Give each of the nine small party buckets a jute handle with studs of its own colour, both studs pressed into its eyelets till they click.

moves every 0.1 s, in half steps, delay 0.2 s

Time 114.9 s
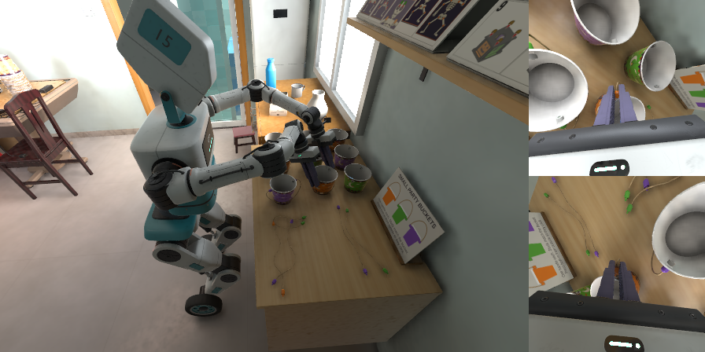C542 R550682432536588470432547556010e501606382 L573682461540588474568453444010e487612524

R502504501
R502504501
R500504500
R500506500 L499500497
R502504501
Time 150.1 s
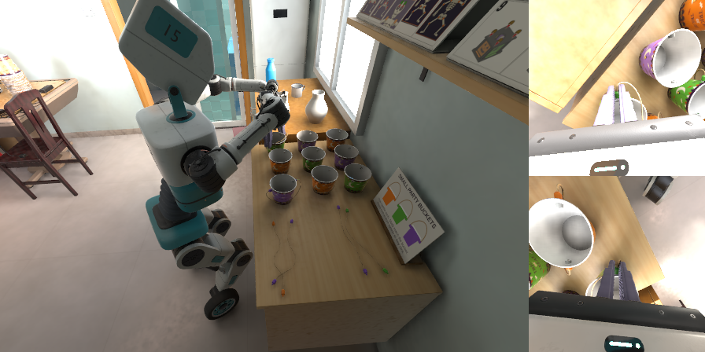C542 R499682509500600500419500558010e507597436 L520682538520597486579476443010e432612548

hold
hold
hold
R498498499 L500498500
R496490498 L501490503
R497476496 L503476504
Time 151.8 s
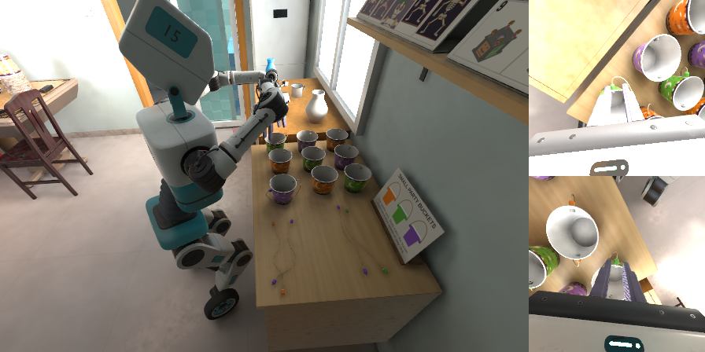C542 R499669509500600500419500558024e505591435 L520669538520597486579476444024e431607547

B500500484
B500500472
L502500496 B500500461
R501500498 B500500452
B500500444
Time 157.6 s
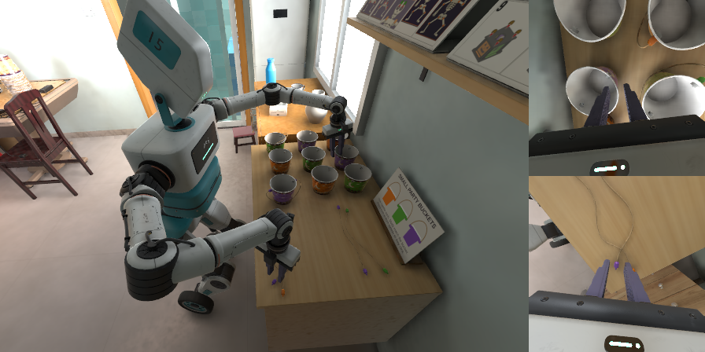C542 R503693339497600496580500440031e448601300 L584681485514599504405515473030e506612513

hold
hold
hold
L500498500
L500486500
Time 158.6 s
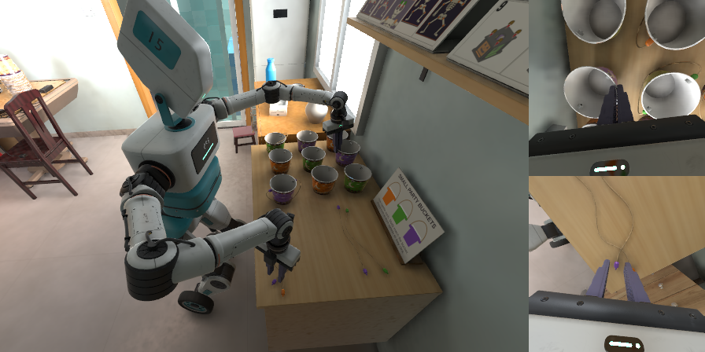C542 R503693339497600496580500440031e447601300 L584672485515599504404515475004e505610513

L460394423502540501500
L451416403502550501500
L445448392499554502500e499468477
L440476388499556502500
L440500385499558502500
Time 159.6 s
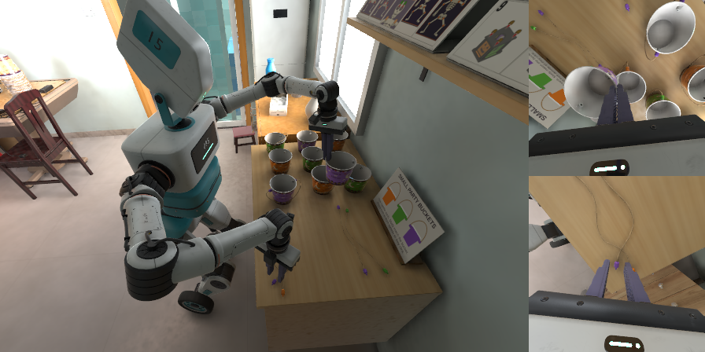C542 R503693339497600496580500440031e448601300 L557650433512599492422514561003e506597500

L441594386499558502500
L442588389500556500500e509538425
L449574402498550499500
L460556419497542501500
L473538444497530501500
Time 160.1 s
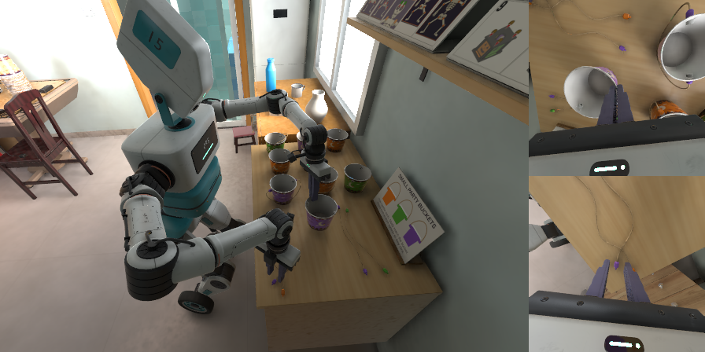C542 R503693339497600496580500440031e448601300 L541674401505599487466514593004e511607482

L484522466498516499529
L492510485499508497500
L497502496500502500500
hold
hold
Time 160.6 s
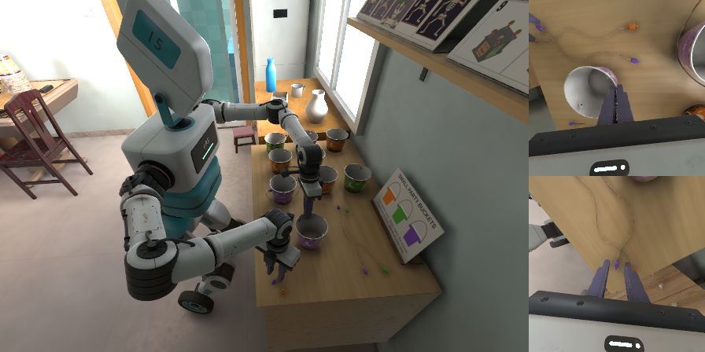C542 R503693339497600496580500440031e448601300 L535682390503599485486515598006e510613471

hold
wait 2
L496486503502490501500
L490468506504474502500
L480452507506454506500
L470448513511432508500
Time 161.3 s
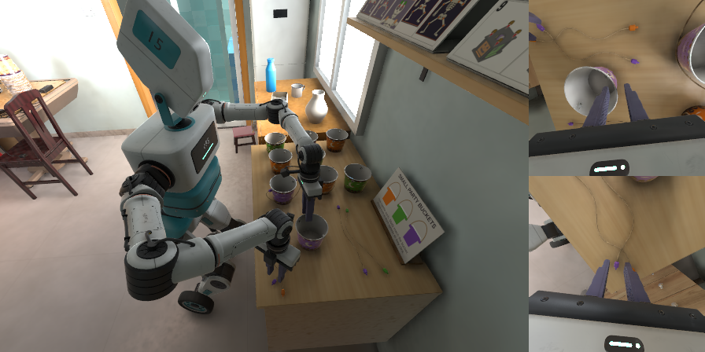C542 R503693339497600496580500440031e448601300 L535681390502599486482514597033e510612471

L462466516514414508500
L459494516515406506500
L464528517514410503500
L469556515511424501500
L478580511507446499500e502524492
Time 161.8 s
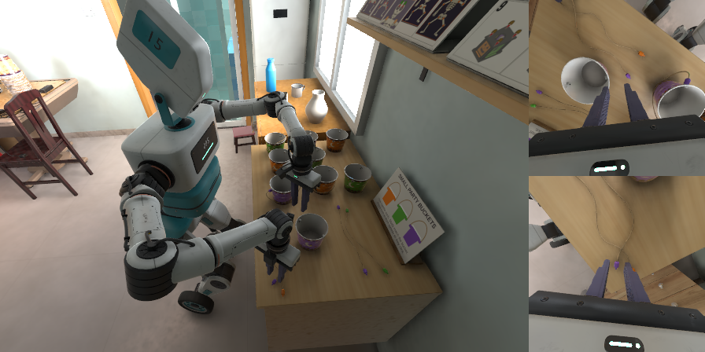C542 R503693339497600496580500440031e448601300 L526671394502600498424503565033e509604469

L488586505504468500500e502532492
L495568502502486501500
L497544501
L500520500
hold
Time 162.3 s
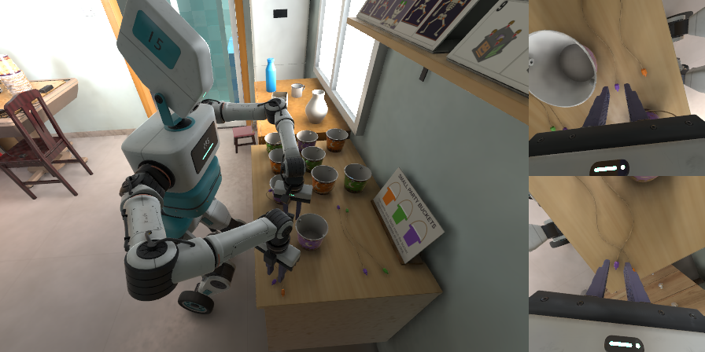C542 R503693339497600496580500440031e448601300 L521691396501600505403500526033e509611466

L500500500
hold
L500500500500500500497
R500506500 L500506500
R500514500500500500492 L500512500
R502524501 L502524501
R502530501500500500491 L502532501500500500493
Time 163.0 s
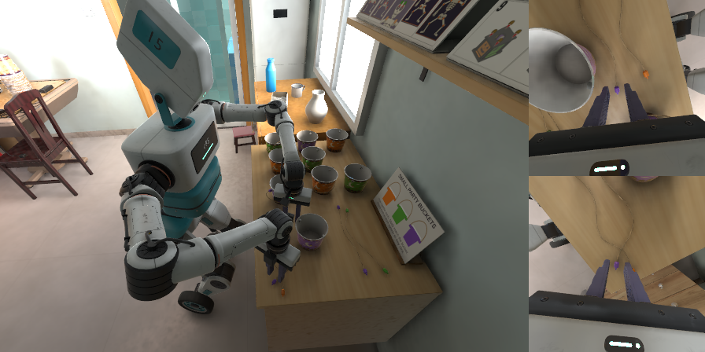C542 R503694339497600496580500440031e448601300 L521694396501600505403500526033e509612466

R500530500 L502528501
R500522500 L500520500
R500512500 L500512500
R500504500498500499478 L500504500500500500478
R500500500
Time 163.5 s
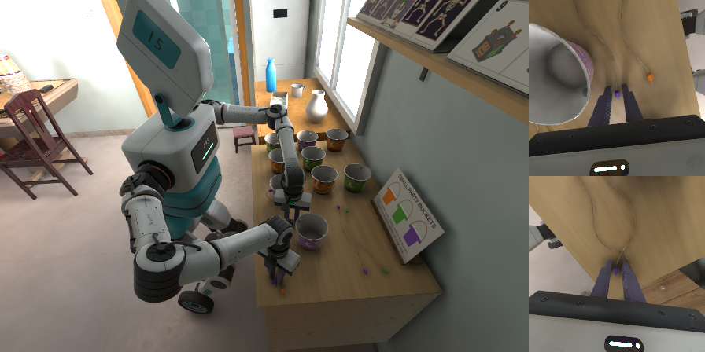C542 R503701339497600496580501440022e450604300 L521700396501600505403500526023e509616465

R500498500500500500500 L500500500
hold
R500498500 L500498500
R500488500 L500488500
R501472503 L499472497
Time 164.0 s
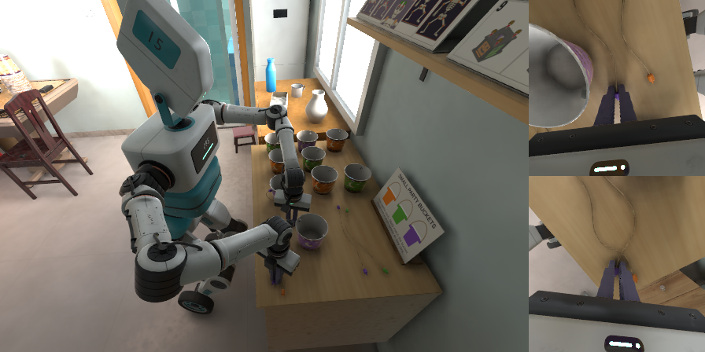C542 R503701339497600496580500440010e450604300 L521701396501600505403500526010e509616465

R503448511503500499500 L496448491497500501500
R507426517505502498500 L493424483495500502500
R511414517505506498500 L492414482495508502500
R518416517504514500500e499466511 L490416481495520502500
R529436509502530501500e511470517 L488436489496536503500
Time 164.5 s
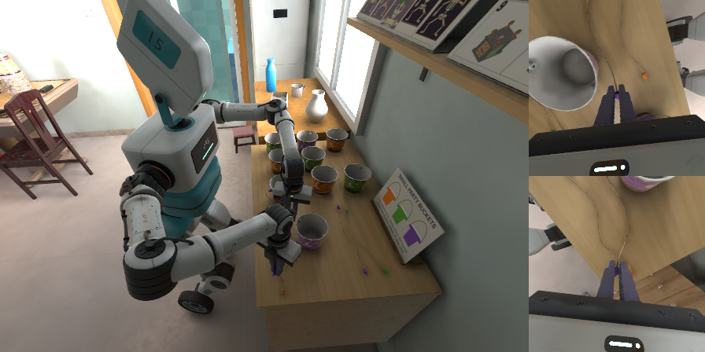C542 R504687341498600499579500439010e447600300 L520687394501600502404500527010e509611466

R541460500500546500500e521478520 L486460497499554502500
R553482495500560500500 L485482499500572500500
R562496495498570499500 L482496499500586500500
R564502499499574497500 L480502496500592500500
R564502503499574497500 L480500491500592500500
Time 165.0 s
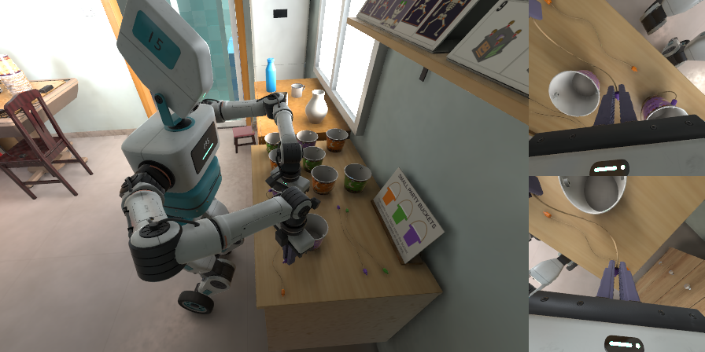C542 R514675343498600501554502416010e451594305 L517675392500600500423500564010e508605466

R562500507498574499500 L481500485502594501500
R562500511498576499500e545494547 L483502482502594501500
R559500516497576496500 L486502476500592500500
R555498521497572496500 L490500472498590499500
R545500522499564497500 L495498472498580499500
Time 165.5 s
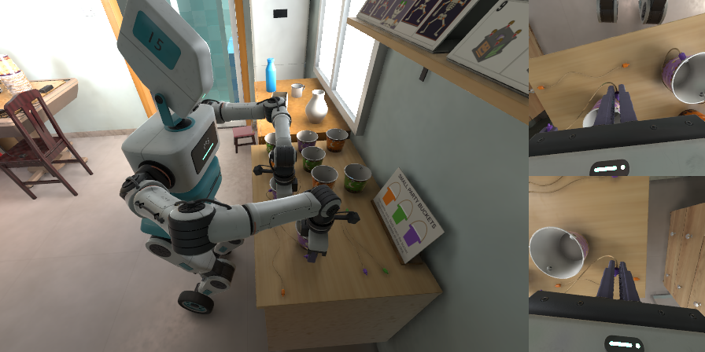C542 R533675344499600501476500403010e464593316 L511675388500600500511500599010e508607463

R533502523500552500500 L498500474500564500500
R521500516500536500500 L500500479500544500500
R511500508499522497500 L501500489498528499500
R505500503499510497500 L500500496498514499500
R502500501
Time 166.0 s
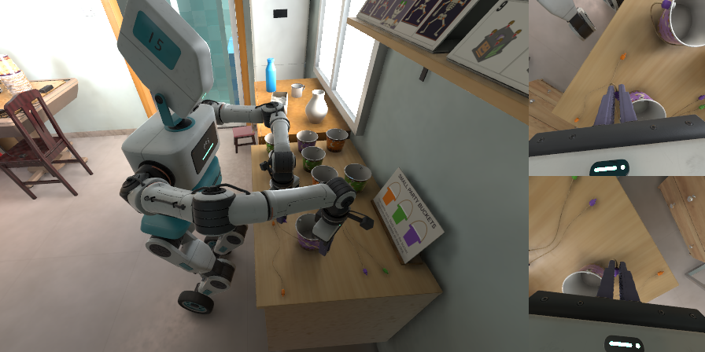C542 R543675350500600500433500426010e473594326 L510675381500600500566500575010e506609457

hold
hold
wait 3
R503502506 L507504504
R510508515 L515508510
R520514527499502502500 L525514521502502501500
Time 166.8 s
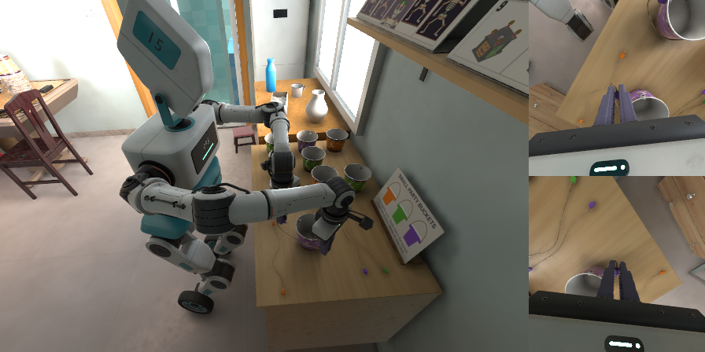C542 R543675350500600500431500427010e473594327 L510675381500600499569500573010e506609456

R526520537 L535520528
R531522540 L538522534
R533522536501500498500 L535522535
R525516525 L527516526
R515510515 L516510513
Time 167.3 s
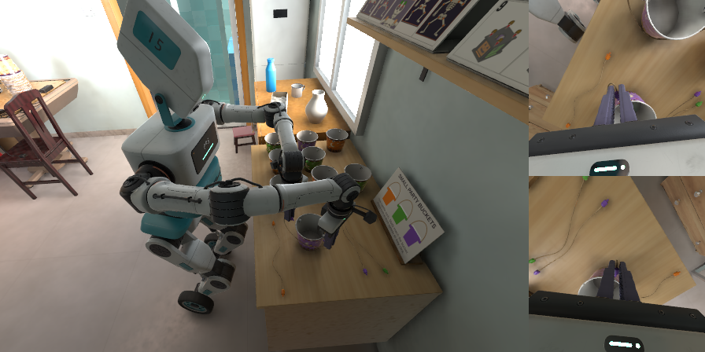C542 R550680359499600500430499428010e479599335 L519680388500600500569500572010e508612462

R504502509 L510504503
R496500507 L508500498
R495500504 L506500494
R496500503 L503500495
R496500503 L502500496
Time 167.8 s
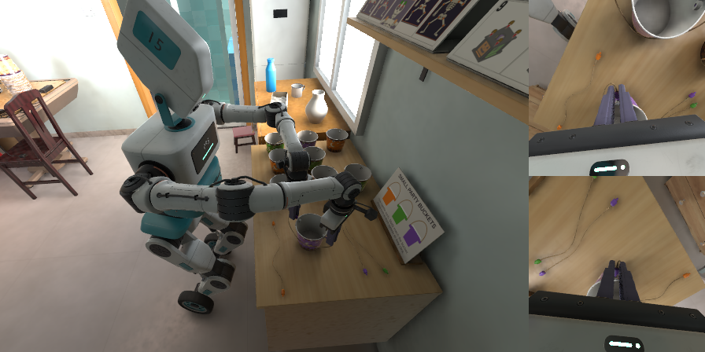C542 R552682363500600500431500428010e481601340 L523682391500600500569500572010e509613464

hold
R499504502 L501502498
R499506502 L501504498
R498506504 L503506499
L503506499
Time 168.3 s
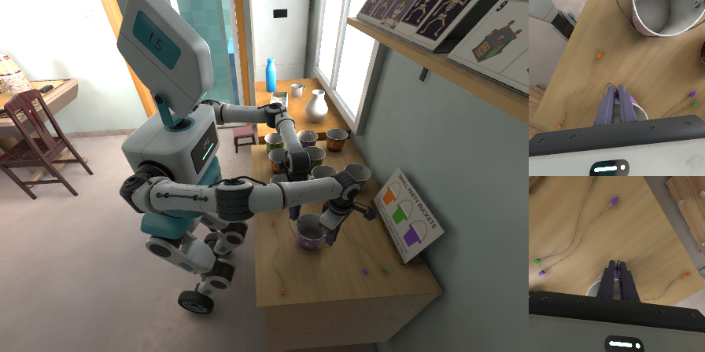C542 R551682363500600500430500428010e481601339 L523682390500600501569500572010e509613463

hold
R496500503 L502500496
R495500504 L505498496
R494498506 L506498494
R491498509 L509498491
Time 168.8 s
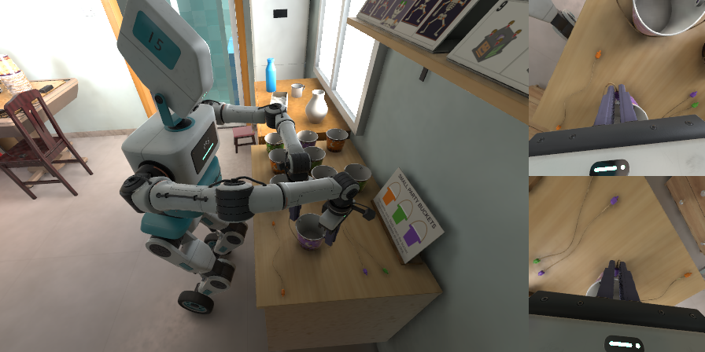C542 R551682363501600500430500428010e481601339 L523682390499600501569500572010e509614463

R488498514 L511496488
R487500516 L512496486
R487500516 L513496489
hold
hold
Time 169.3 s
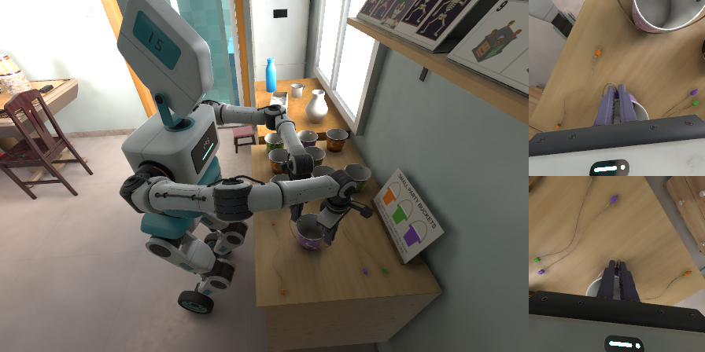C542 R550682364502600499430500428010e480600338 L524682389498600502570500572010e508614461

R493504510 L505498496
R497504505 L500498500
L502498501
hold
R499502502 L501500498
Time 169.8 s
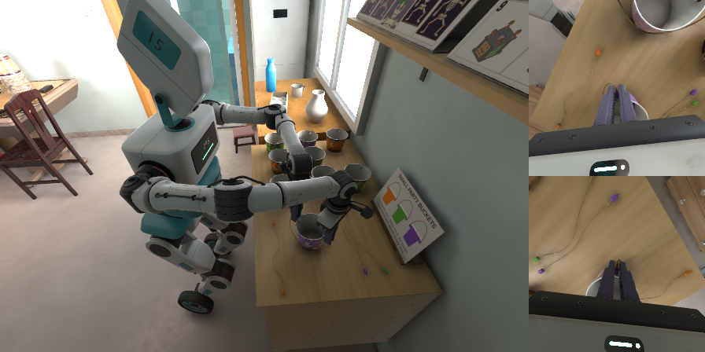C542 R550682364500600500430500428010e480600338 L524682389500600501570500572010e508614462

hold
R499500502502500501514
hold
hold
R499500502499500502500
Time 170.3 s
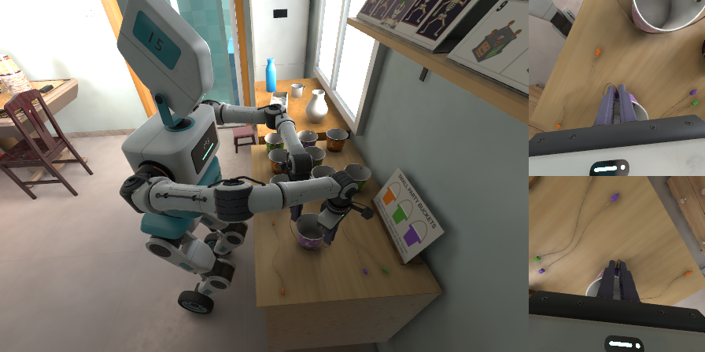C542 R550682364500600500430500428010e481600339 L524682389500600501570500572010e508614462

hold
hold
R499498497500498500500
R501486489500490500500
R505472478500478500500
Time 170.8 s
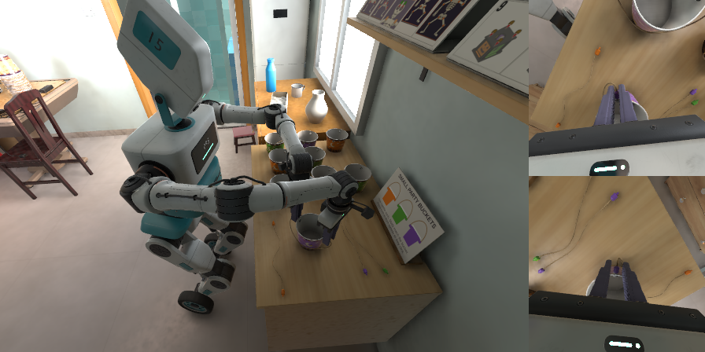C542 R550682364499600500431500428024e481601339 L524682389500600500569500572010e508614462

R503454461498456499500
R496446445498436499503 L501498503
R483460434499420502500 L507486513500494500500
R471482427499408502504e469484449 L515468526500488500500
R460494428499402502500e459486437 L531440551500478500500
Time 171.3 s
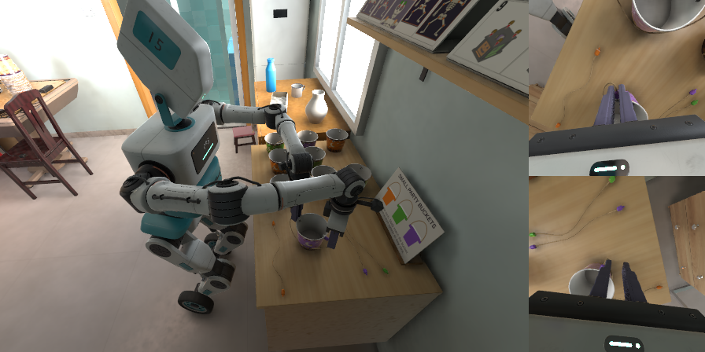C542 R550671354500600499465499406024e478598335 L525682389500600500569500572010e508614462

R448496428496400503504 L546414575500466500500
R434498432496402503500 L559400596500458500500
R422500435498402504500 L566400609502452501500e497448573
R409500437499402506500 L569420612502450501500e492460573
R401500439499404506500 L570448613502450501500e491474566
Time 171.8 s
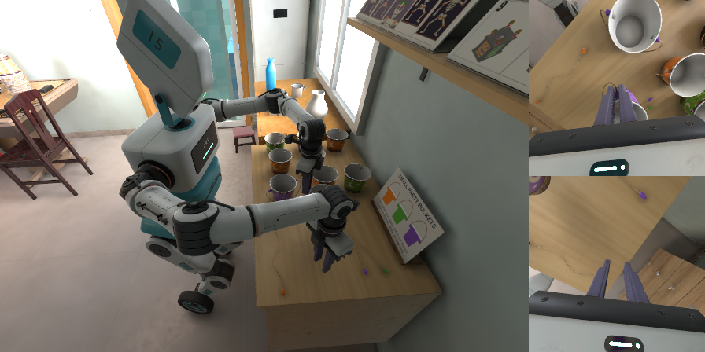C542 R535670334500600497555497417029e466595317 L537661409500600500544500590010e510604477

R401500448497414505500 L571476616502450501500
R408500459497428505503 L569492615501448498500
R433500473499450506500 L570498613501448498500
R459500482500470504500 L572500614502450501500
R481502492500486504500 L572504614502450501500
